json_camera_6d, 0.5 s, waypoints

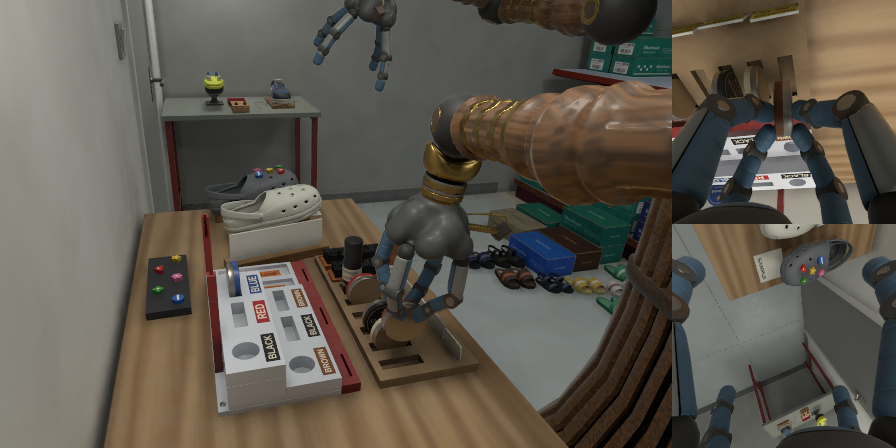R 30 -397 1190, -40 76 51, -67 -62 41, 195, tips 0 -110 179, 109 0 179, 0 109 179, -109 0 179. L 107 124 744, -21 89 40, 77 40 -50, 24, tips 0 22 177, 22 -3 176, 3 -21 177, -20 4 176. Camera 531, 3 -91 -40
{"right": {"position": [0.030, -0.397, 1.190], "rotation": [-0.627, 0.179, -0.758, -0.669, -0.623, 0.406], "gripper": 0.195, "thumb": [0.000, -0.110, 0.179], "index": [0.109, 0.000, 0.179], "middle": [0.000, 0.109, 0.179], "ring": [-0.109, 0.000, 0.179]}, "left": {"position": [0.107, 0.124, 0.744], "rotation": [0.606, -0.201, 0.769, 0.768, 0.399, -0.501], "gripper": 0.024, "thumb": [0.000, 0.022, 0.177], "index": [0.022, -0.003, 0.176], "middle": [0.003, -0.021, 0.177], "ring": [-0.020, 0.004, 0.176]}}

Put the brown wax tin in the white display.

{"right": {"position": [0.030, -0.397, 1.190], "rotation": [-0.627, 0.179, -0.758, -0.669, -0.623, 0.405], "gripper": 0.195, "thumb": [0.000, -0.110, 0.179], "index": [0.109, 0.000, 0.179], "middle": [0.000, 0.109, 0.179], "ring": [-0.109, 0.000, 0.179]}, "left": {"position": [0.071, 0.072, 0.747], "rotation": [0.787, 0.022, 0.616, 0.484, 0.597, -0.640], "gripper": 0.009, "thumb": [0.000, 0.011, 0.171], "index": [0.007, 0.008, 0.168], "middle": [-0.005, -0.006, 0.169], "ring": [-0.004, -0.007, 0.168]}}
